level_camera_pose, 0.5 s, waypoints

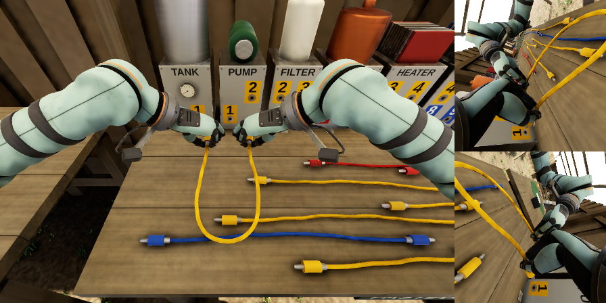R 50 289 309, -12 92 38, -99 -14 3, 6, tips 12 31 104, 15 48 106, 3 51 105. L -41 291 310, 11 92 38, -99 14 -3, 7, tips 12 -28 104, 16 -45 105, 3 -50 105. Base. Head 0 27. Camera 392, 0 71 70, 100 0 0
R512572327488592538401486503006t500500500i500500500m500500500 L490573327511592538401514497007t500500500i500500500m500500500 B500500500 E500500

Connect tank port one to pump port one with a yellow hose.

R513572327488591539401486503000t503520492i502485494m501493497 L490573327511592538401513497000t502482493i501513494m500505497 B500542500
